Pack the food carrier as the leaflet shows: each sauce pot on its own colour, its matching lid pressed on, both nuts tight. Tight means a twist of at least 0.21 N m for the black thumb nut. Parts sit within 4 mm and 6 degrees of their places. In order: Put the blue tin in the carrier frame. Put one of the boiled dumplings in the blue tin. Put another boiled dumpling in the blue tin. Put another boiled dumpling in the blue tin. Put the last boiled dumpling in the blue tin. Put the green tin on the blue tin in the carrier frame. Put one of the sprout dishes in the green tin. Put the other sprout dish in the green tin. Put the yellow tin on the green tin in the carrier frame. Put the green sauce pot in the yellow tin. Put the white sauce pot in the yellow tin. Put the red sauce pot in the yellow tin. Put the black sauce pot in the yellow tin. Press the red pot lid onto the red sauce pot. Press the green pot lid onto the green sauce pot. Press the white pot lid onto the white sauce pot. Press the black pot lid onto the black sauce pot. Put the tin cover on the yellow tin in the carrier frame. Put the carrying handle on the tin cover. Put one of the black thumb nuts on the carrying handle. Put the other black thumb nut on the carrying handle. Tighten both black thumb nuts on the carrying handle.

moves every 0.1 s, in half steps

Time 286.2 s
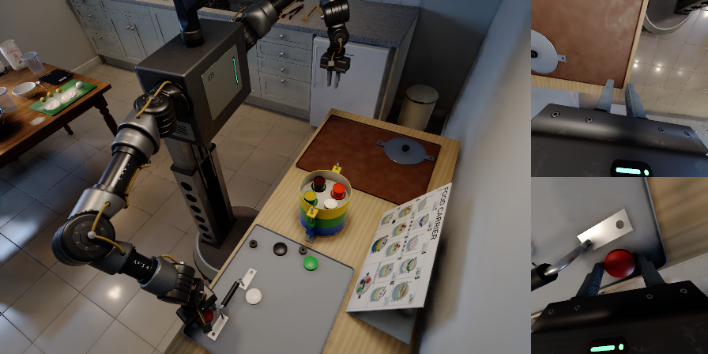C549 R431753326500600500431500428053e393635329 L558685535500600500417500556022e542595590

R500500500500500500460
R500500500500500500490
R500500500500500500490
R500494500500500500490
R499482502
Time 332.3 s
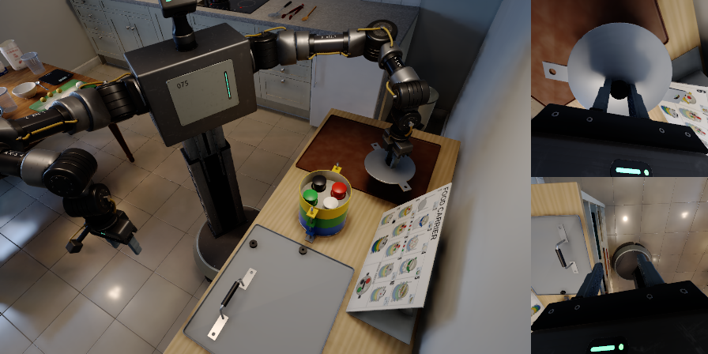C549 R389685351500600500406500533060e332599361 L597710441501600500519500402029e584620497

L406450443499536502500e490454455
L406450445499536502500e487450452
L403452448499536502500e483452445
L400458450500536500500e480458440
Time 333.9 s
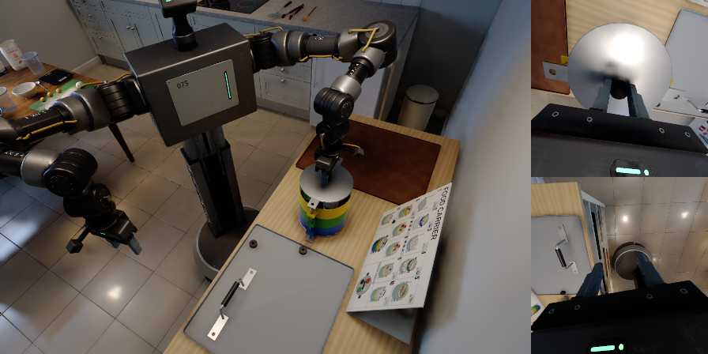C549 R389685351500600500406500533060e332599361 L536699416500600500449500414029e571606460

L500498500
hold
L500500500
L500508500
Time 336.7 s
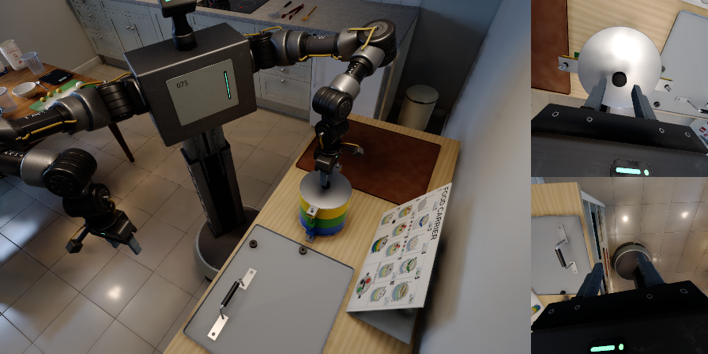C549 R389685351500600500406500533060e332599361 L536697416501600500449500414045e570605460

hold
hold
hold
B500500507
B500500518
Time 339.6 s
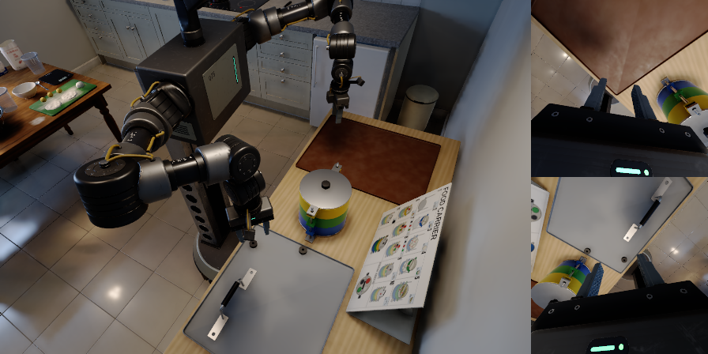C549 R477685357500600500404500471060e425599331 L557697496501600500509500400045e559605552

hold
R497506497500504500476 L500496513
R492516493500508500500 L500492527
R481532486500518500500 L499484554e487484557
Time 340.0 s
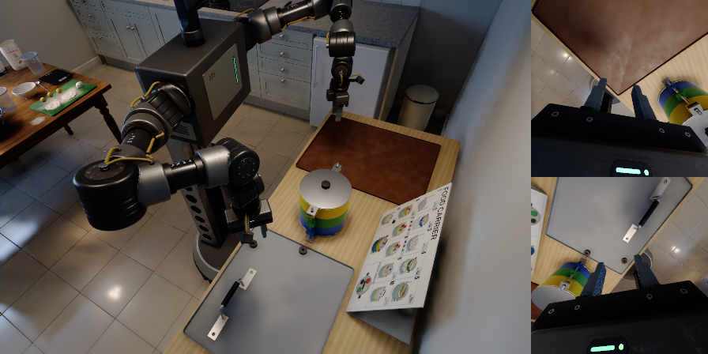C549 R476687356500600500403500474043e424600331 L557696499501600500509500400045e558605554

R475544480500526500500 L500476577e476468574
R468554474500532500500 L500470598e467468599
R463562470500536500500 L499466610e458478613
R461566470500538500500 L498466614e453492617
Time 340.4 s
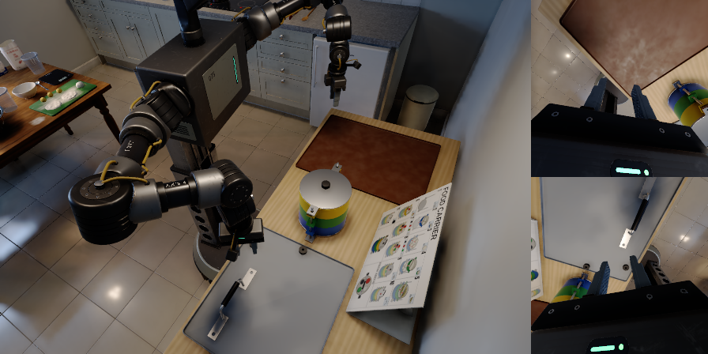C549 R470696351500600500400500493036e418607328 L557691516501600500509500400045e552600572

R463566470498538499500 L499468608499500502500e449502610
R463566468498538499500 L501474590e454504586
R463566468500536500500 L501482567
R463566468500536500500e459552496 L501488540
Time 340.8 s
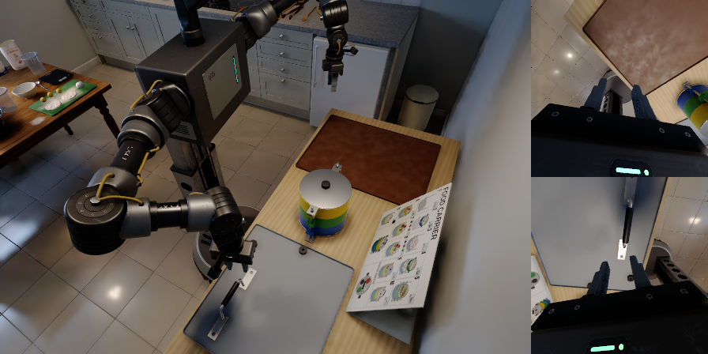C549 R462711344500600500403500522036e411616327 L557686535500600499509499400045e543600591

R464566466500538500500e459554498 L501492523
R464566466500538500500
R467562471501534498500 L501498504
R475552478498526499500e477530501 Le502498501
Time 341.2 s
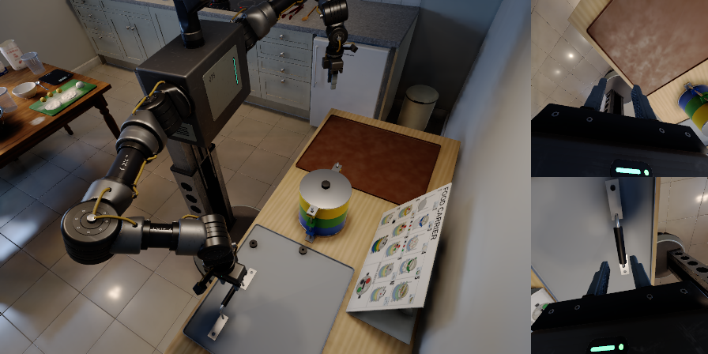C549 R455724338500600501411500545036e404625327 L557685537500600500509500400045e541601594

R483542487498516499500
R492530493498510499500
R497518497
R500508500
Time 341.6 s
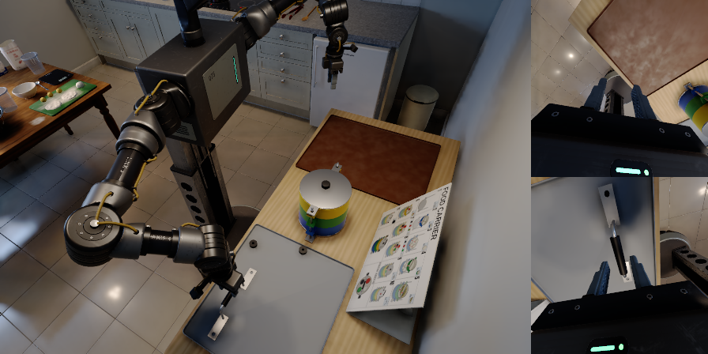C549 R454730337500600499414500551036e403628327 L557685537500600500509500400045e541601594

hold
hold
hold
R500510500
R500524500
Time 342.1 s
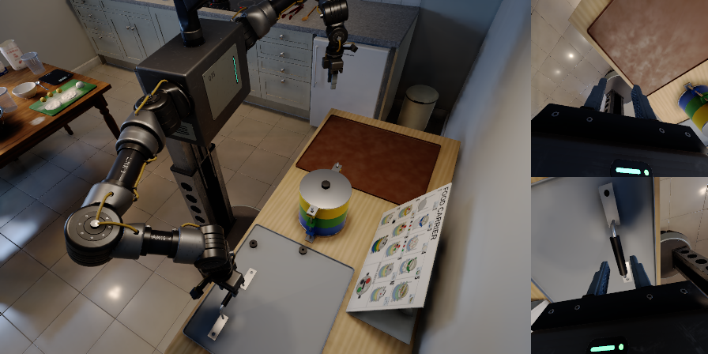C549 R454730337500600499414501551036e403628327 L557685537500600500509500400045e541601594

R500540500
R500546500
R500538500
R500524500e502516501
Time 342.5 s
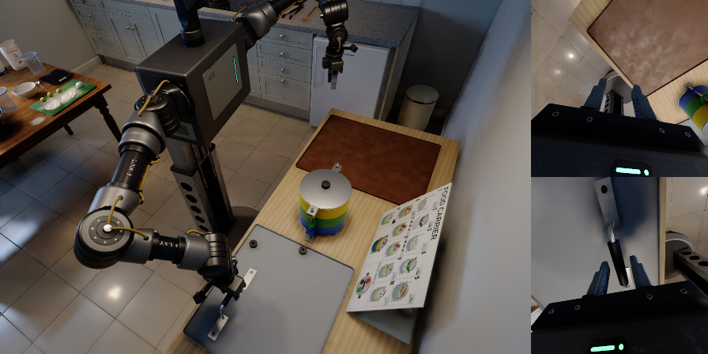C549 R454738337500600500414500551036e406631327 L557685537500600500509500400045e541601594

hold
R499502502502500501500
hold
hold
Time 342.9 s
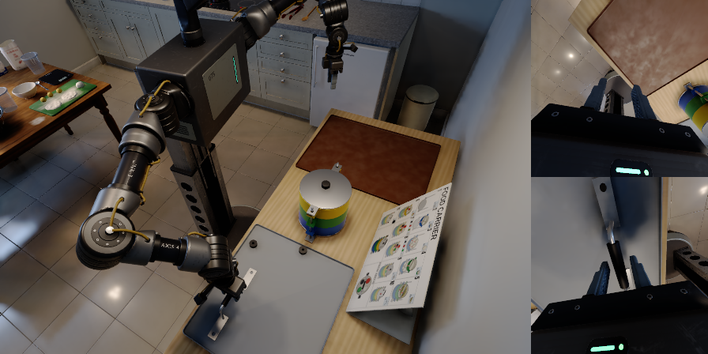C549 R454740337500600500414500551036e407633327 L557685537500600500509500400045e541601594

hold
R500500500500500500464
hold
hold
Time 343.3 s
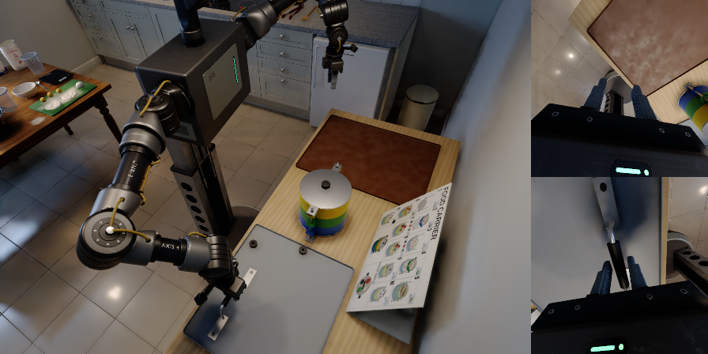C549 R454740337500600500414500551028e407633327 L557685537500600500509500400045e541601594

hold
hold
hold
R500494500
R500482500
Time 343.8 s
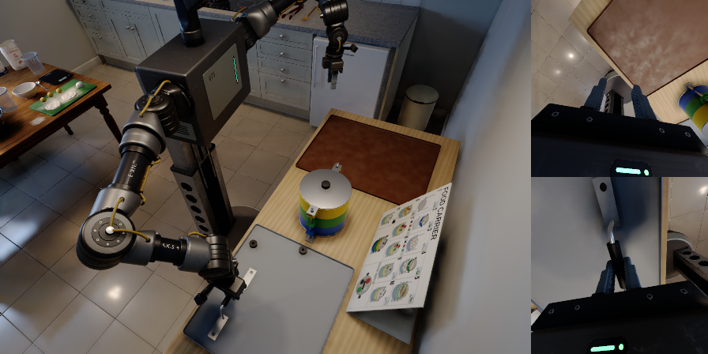C549 R454740337500600500414500551016e406633327 L557685537500600500509500400045e541601594

R510464509
R526448526
R545434545
R560430557
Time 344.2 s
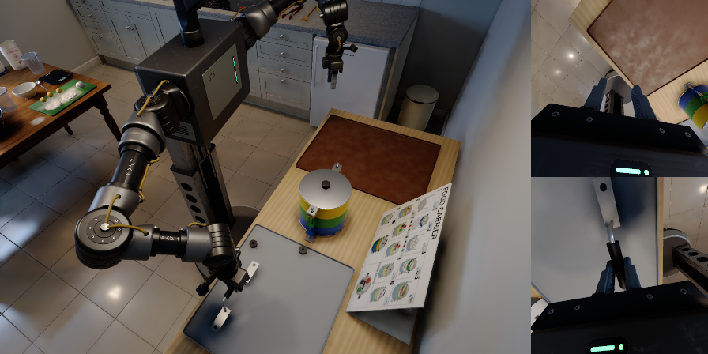C549 R458730341500600500414500551016e408630327 L557685537500600500509500400045e541601594

R569428564
R570430567
R570428567e589462508
R569428568500500500500e598446514
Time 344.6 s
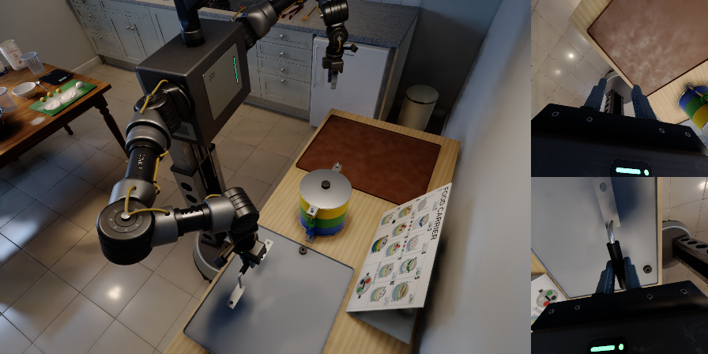C549 R472716354500600500414500551016e423624327 L557685537500600500509500400045e541601594

R569428568e600434521
R568428568e594426528
R568428568e590426535
R568428566e586430542
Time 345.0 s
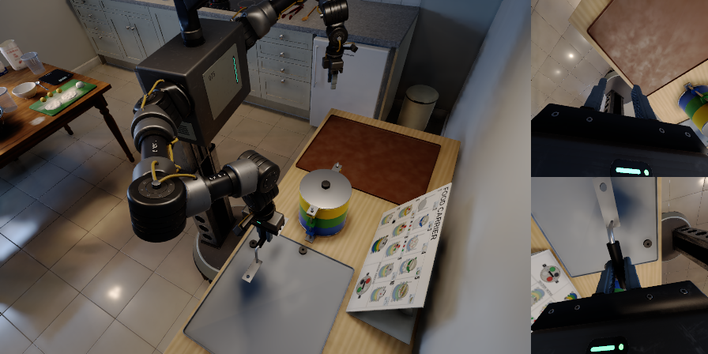C549 R486702368500600500414500551016e442610332 L557685537500600500509500400045e541601594

R569432568e582430547
R571436569e581428557
R575442572e582440562
R578448575e579454563
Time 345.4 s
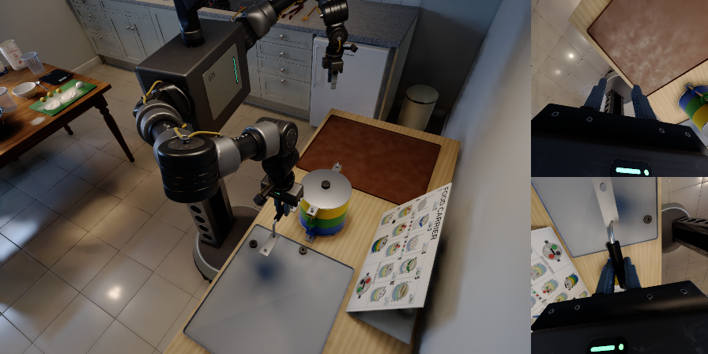C549 R500689381500600500414500551016e459597343 L557685537500600500509500400045e541601594

R581460578e582468568
R583470579
R584482581
R584492583
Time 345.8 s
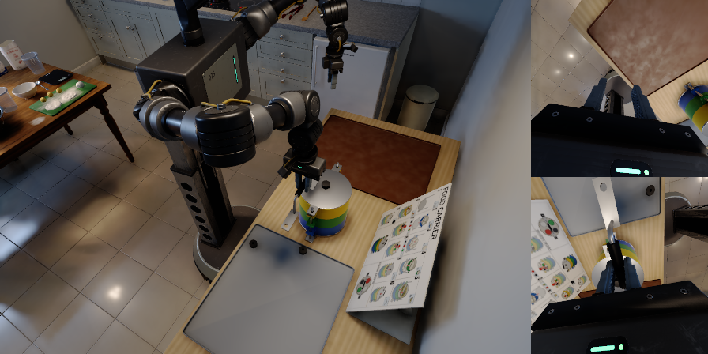C549 R516683397500600500414500551016e475592357 L557685537500600500509500400045e541601594

R584496581
R581498578e568502587
R568506566e556506577
R550518550e541512558
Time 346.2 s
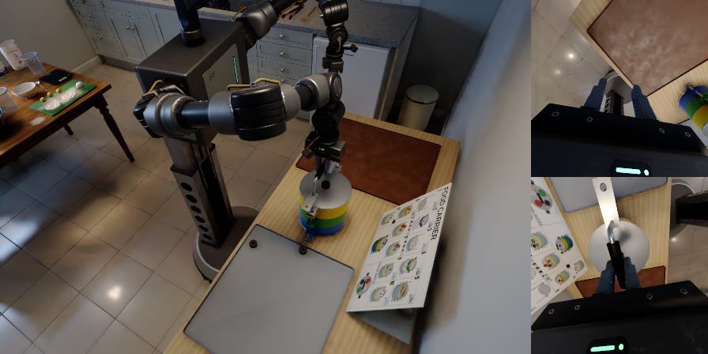C549 R530682411499600500414499551016e489593374 L557685537500600500509500400045e541601594

R529524527
R512522510
R502514501
hold
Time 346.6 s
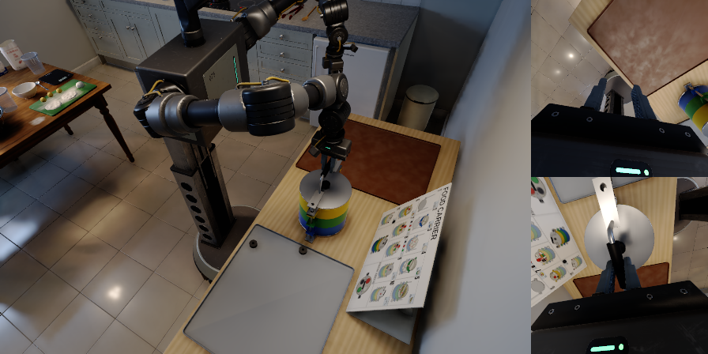C549 R536687416500600500414500551016e493596378 L557685537500600500509500400045e541601594

hold
hold
hold
hold
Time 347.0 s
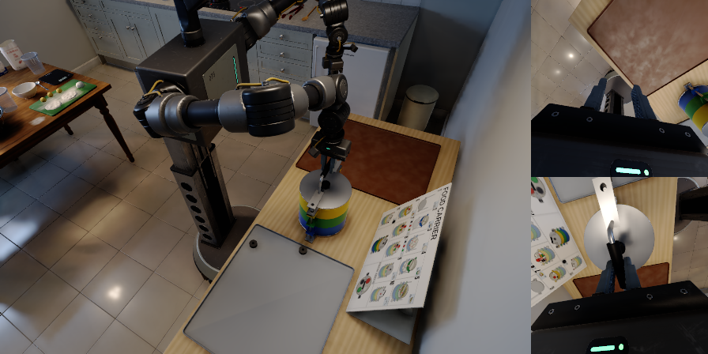C549 R536687417500600500414500551016e493596378 L557685537500600500509500400045e541601594

R499506498
R498514499
R500522500
R499526502
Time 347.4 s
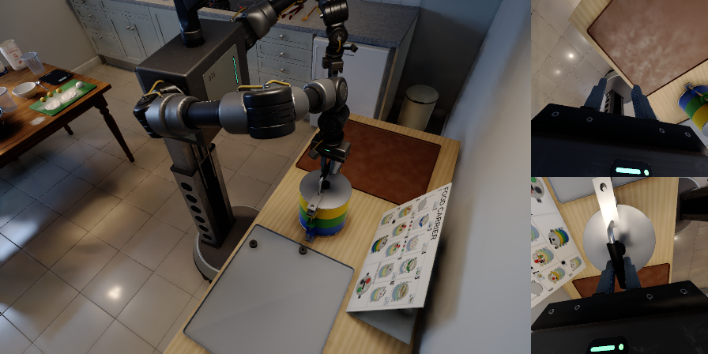C549 R536689417500600500414500551016e493598378 L557685537500600500509500400045e541601594

R500528500
R500526500
R498522499
R498514499
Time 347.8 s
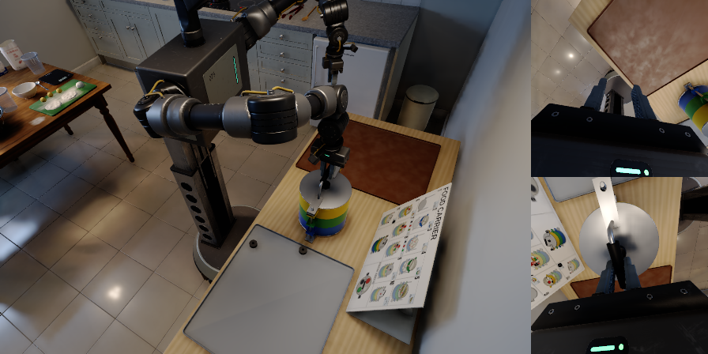C549 R536695417500600500414500551016e495601378 L557685537500600500509500400045e541601594

hold
R500504500
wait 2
R500504500500502500523
hold
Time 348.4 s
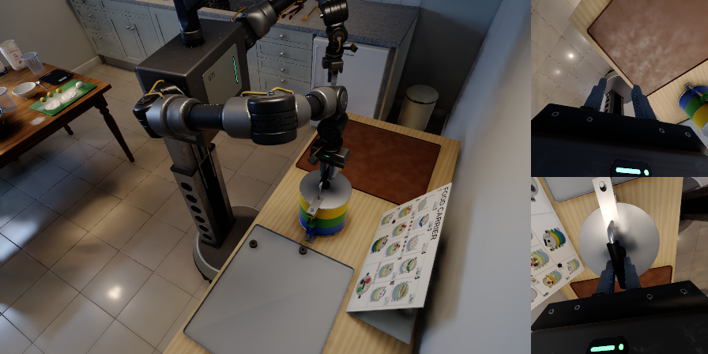C549 R536695417500600500414500551016e495602378 L557685537500600500509500400045e541601594

hold
hold
hold
hold
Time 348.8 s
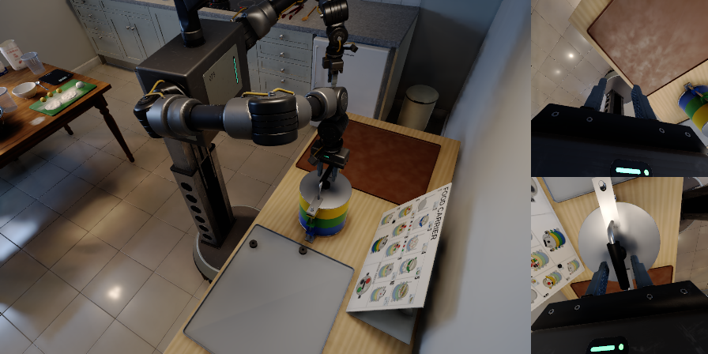C549 R536696417500600500414500551039e495602378 L557685537500600500509500400045e541601594

R498494499
R498482499
R497462497500498500500
R489438495500494500500
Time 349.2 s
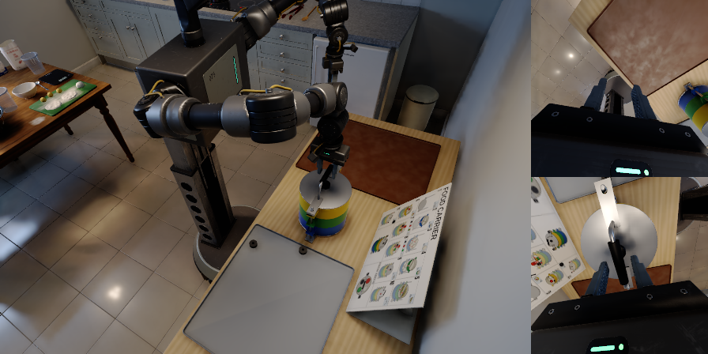C549 R536691416500600500414500551039e494600377 L557685537500600500509500400045e541601594

R470436487500486500500
R446452478500478500500
R426482468499470502500e456472452
R415508462500464500500e454488443
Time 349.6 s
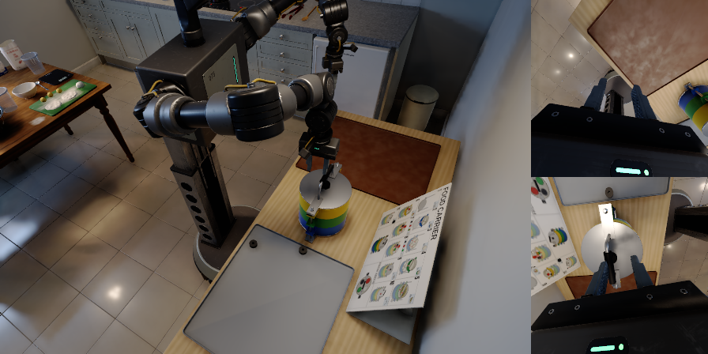C549 R524683412500600500407500536039e487592371 L557685537500600500509500400045e541601594

R412538459500462500500e459510440
R413564462499464502500
R418580466499466502500
R422586467501466502500
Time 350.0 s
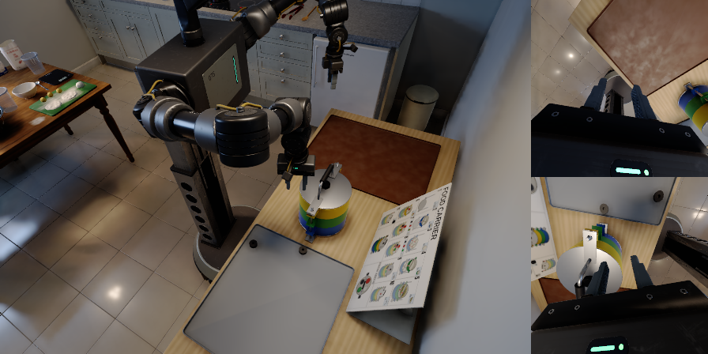C549 R508696404500600500401500512039e480597359 L557685537500600500509500400045e541601594

R424586469502468501500
R422586467500468500500
R422586467500468500500e474564461
R422588467500468500500
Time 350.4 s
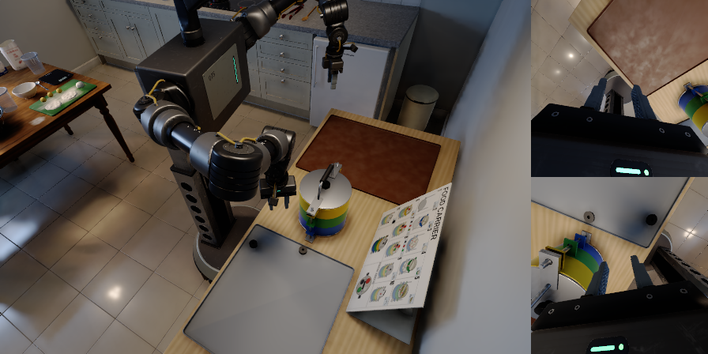C549 R493713398500600500401500489039e475611350 L557685537500600500509500400045e541601594

R422588467500468500500
R424586469500468500500
R424586467500468500500e440594457
R426582468500470500500e431592459
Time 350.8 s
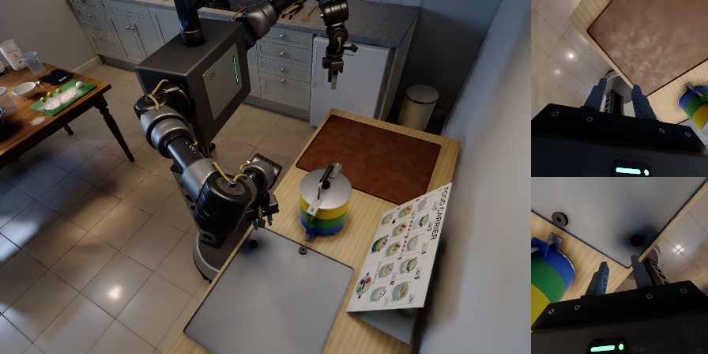C549 R479728392500600500405500470039e466627342 L557685537500600500509500400045e541601594

R437574473500474500500
R454560480500480500500
R474544490500488500500e460550486
R489528495e469540491
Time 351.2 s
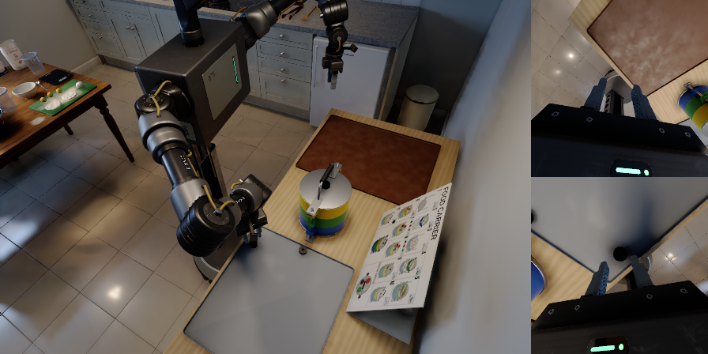C549 R469742388499600500410500456039e455640337 L557685537500600500509500400045e541601594

R498516499e484526497
hold
hold
hold
R500510500500500500503
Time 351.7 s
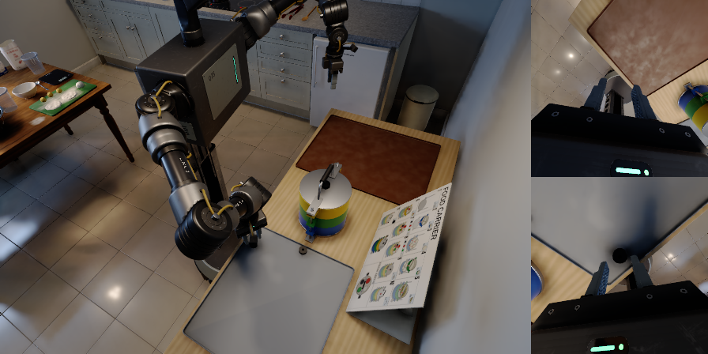C549 R469743388500600500410500457039e453643337 L557685537500600500509500400045e541601594

R498524499
R498540499
R501546498
R500538500
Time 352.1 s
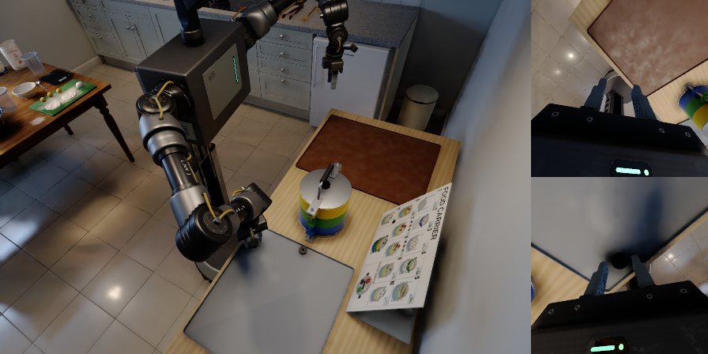C549 R469749388499600500410499456042e453648338 L557685537500600500509500400045e541601594

R500524500
R500510500
hold
hold
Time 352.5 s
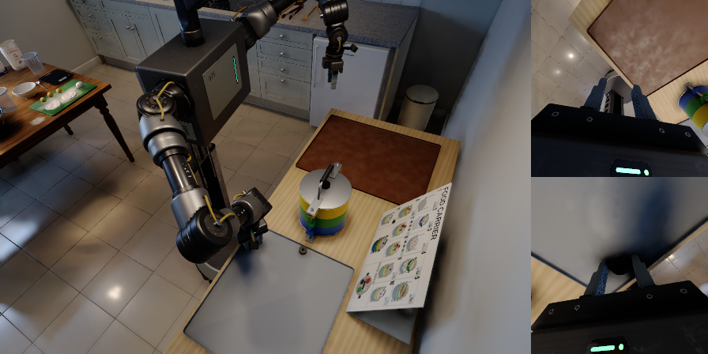C549 R469753388499600500410500456042e452650338 L557685537500600500509500400045e541601594

R500500500
hold
R500500500501500498460
R500500500501500498460
R498500499500500500460
hold
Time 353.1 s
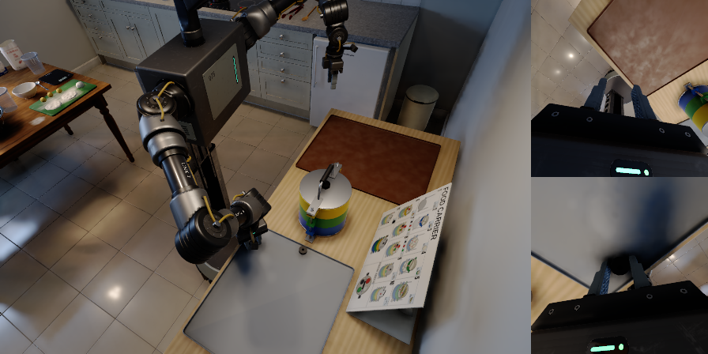C549 R469753388500600500410500456029e452651338 L557685537500600500509500400045e541601594

R500500500500500500471
hold
R500494500
R500482500
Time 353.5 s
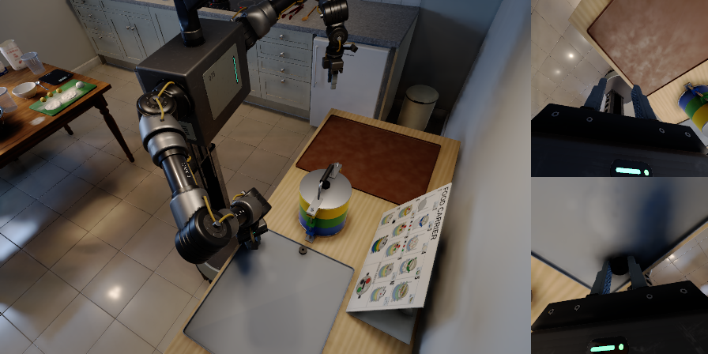C549 R469752388500600500410500457028e452650338 L557685537500600500509500400045e541601594

R507462504
R516440511
R533424522
R551418534e573436528
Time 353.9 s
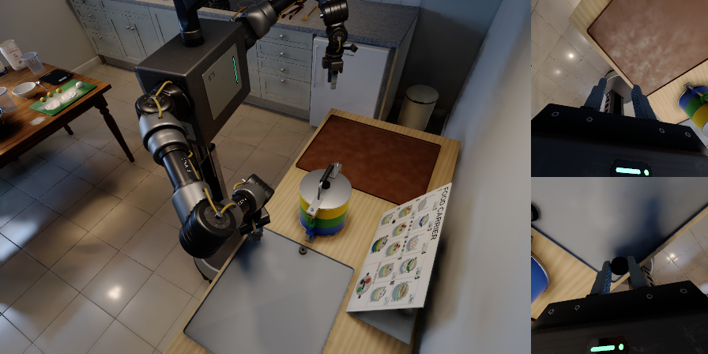C549 R473740390501600500410501457028e456644338 L557685537500600500509500400045e541601594

R565420542
R572418546
R570420546
R570420546
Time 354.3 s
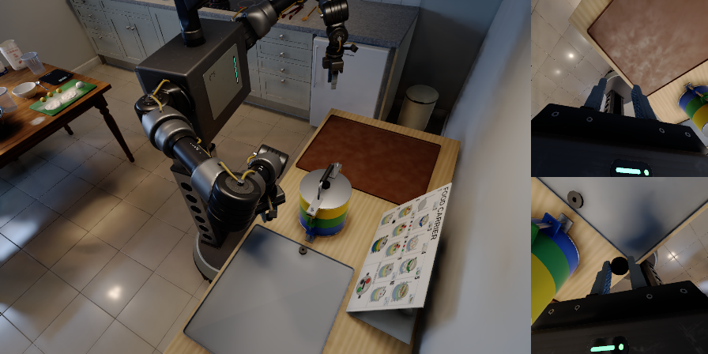C549 R487724399500600500410500456028e471630346 L557685537500600500509500400045e541601594

R570420546
R571420544
R572420546e548414558
R572420546e542402562
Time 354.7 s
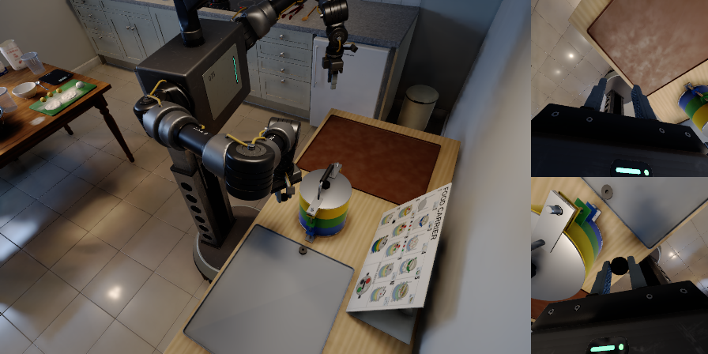C549 R501708408500600500410500457028e481616355 L557685537500600500509500400045e541601594

R572418546
R570418546
R572422546
R576430547
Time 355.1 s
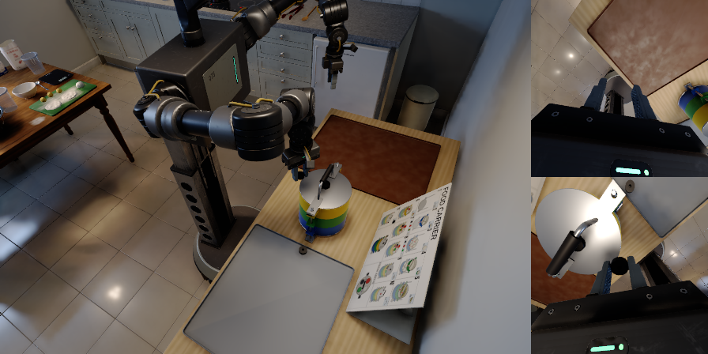C549 R515692418500600500410500456028e487601367 L557685537500600500509500400045e541601594

R581442551
R587452557e536466582
R593468561e538464597
R596482562e540474606
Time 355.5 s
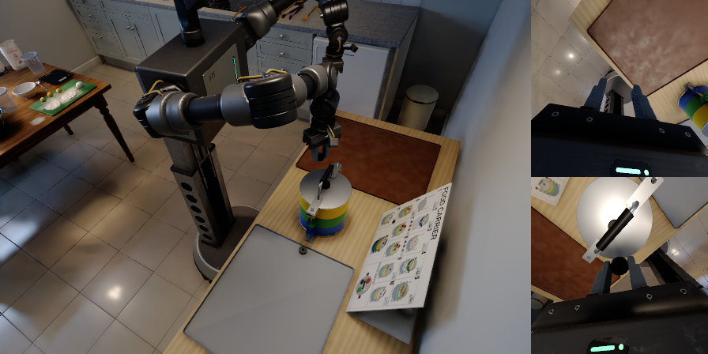C549 R531684427499600500410500457028e494594383 L557685537500600500509500400045e541601594

R593498559
R586512555
R569526541499500498500
R545540526
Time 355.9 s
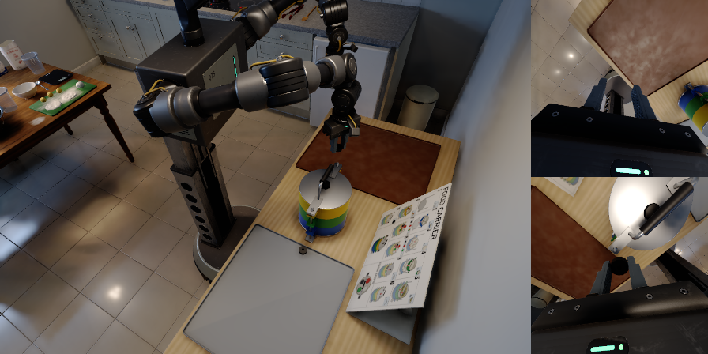C549 R548686439500600500410500456028e502596402 L557685537500600500509500400045e541601594

R520540510
R505532504
R501516498
hold
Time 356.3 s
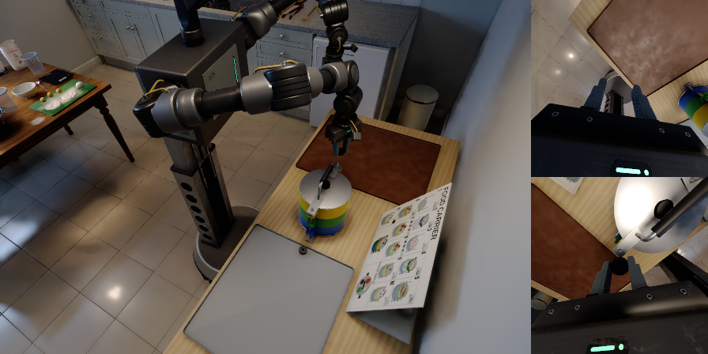C549 R550692440500600500410500456028e504601405 L557685537500600500509500400045e541601594

hold
hold
R500510500
R498520499
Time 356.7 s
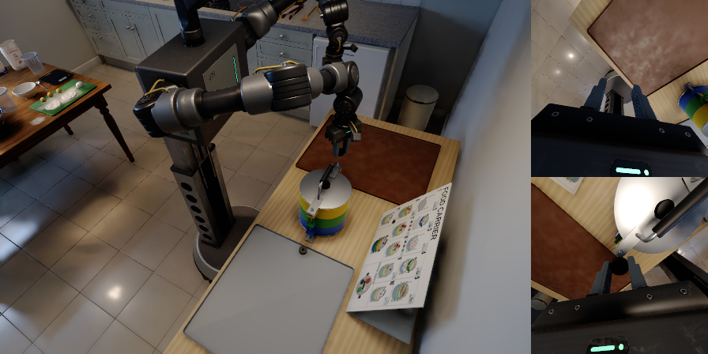C549 R550693440500600500410500456028e504601404 L557685537500600500509500400045e541601594

R498536499
R498546499
R498548499
R499538502
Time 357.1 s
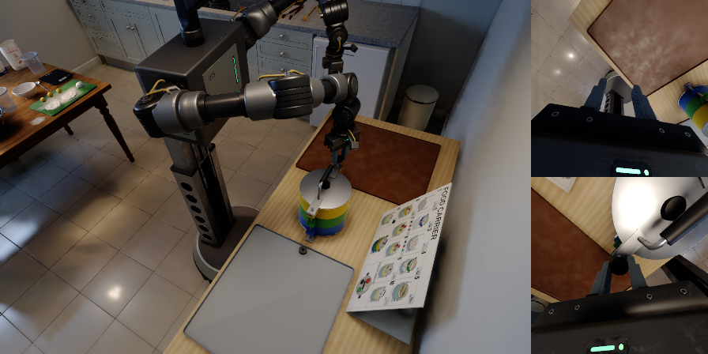C549 R550702440500600500410500457028e506607404 L557685537500600500509500400045e541601594

R499528502
R498522499
R498518499
R501514498
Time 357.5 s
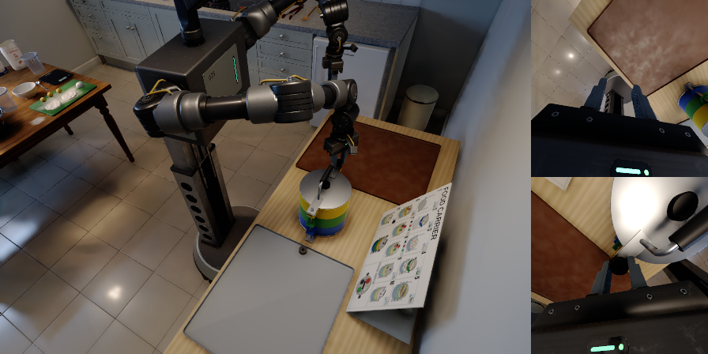C549 R550706440500600500410500456028e506610405 L557685537500600500509500400045e541601594

R500508500
hold
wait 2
R500504500500500500511
hold
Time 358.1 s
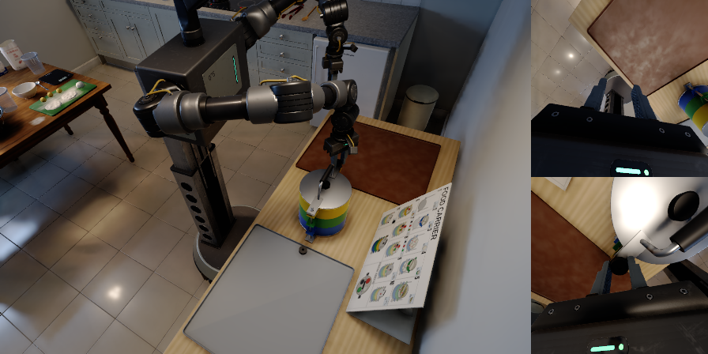C549 R550706440500600500410500456028e506611405 L557685537500600500509500400045e541601594

hold
hold
R498492499
R498482499
